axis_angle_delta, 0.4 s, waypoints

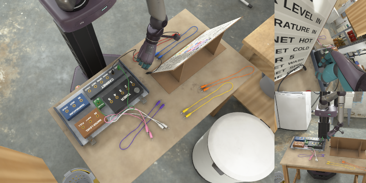R 388 128 97, -20 -12 -97, 59 -80 -2, 11, tips 15 29 124, 15 66 126, 6 44 74, -10 40 66, -21 40 59. Base. Camera 845 -233 1149, -33 21 -92, 63 77 -5

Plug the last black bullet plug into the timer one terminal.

position: 1.0 0.9 -8.5; rotation: 0.10 -0.98 0.18 6.4; gripper: 1.1; thumb: 0.0 0.0 0.0; index: 0.0 0.0 0.0; middle: 0.0 0.0 -0.1; ring: 0.0 0.0 -0.1; little: 0.0 0.0 0.0
base: 0.0 0.0 0.0
